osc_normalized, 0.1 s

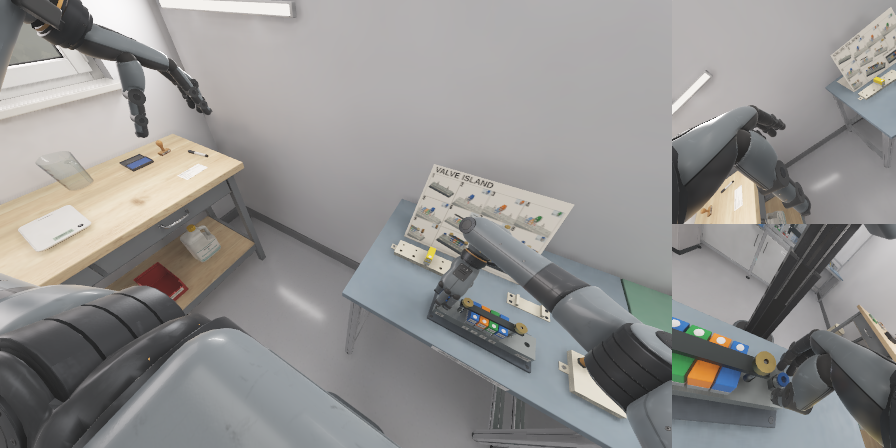R 543 -102 72, 1 0 -100, -94 33 -1, 29, tips 16 25 124, 26 70 125, 6 72 125, -13 41 63. L 329 508 553, 0 0 -100, -100 0 0, 96, tips 17 13 122, 29 -106 123, 6 -107 125, -18 -107 121. Base. Camera 118 40 720, 58 35 -73, 51 -86 0

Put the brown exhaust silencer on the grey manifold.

[0.001, 0.002, 0.000, 0.000, 0.000, 0.000, 0.46, 0.000, 0.000, 0.000, 0.000, 0.000, 0.000, 0.000, 0.000, 0.000, 0.001, -0.003, 0.007, -0.003, 0.000, 0.001, 0.000, 0.000, 0.000, -1.00, 0.000, 0.000, 0.000, 0.000, 0.000, 0.000, 0.000, 0.000, 0.000, 0.000, 0.000, 0.000, 0.000, 0.000, 0.000]
